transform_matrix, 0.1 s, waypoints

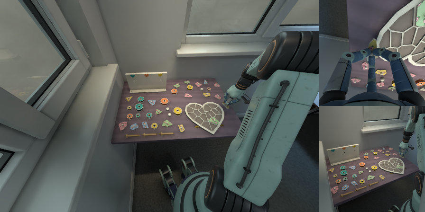R 318 -412 67, 1 -1 -100, 59 81 0, 7, tips 0 -11 146, 10 6 146, -11 6 146. Base. Camera 53 184 632, 57 -21 -79, -35 -94 0
matrix: -0.808 0.589 0.009 0.318 0.589 0.808 -0.006 -0.412 -0.011 0.000 -1.000 0.067; gripper: 0.007; thumb: 0.000 -0.011 0.146; index: 0.010 0.006 0.146; middle: -0.011 0.006 0.146
base: 0.000 0.000 0.000

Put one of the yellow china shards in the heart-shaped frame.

matrix: -0.787 0.617 0.003 0.315 0.617 0.787 0.000 -0.391 -0.002 0.002 -1.000 0.066; gripper: 0.000; thumb: 0.000 -0.006 0.144; index: 0.004 0.003 0.143; middle: -0.004 0.003 0.143
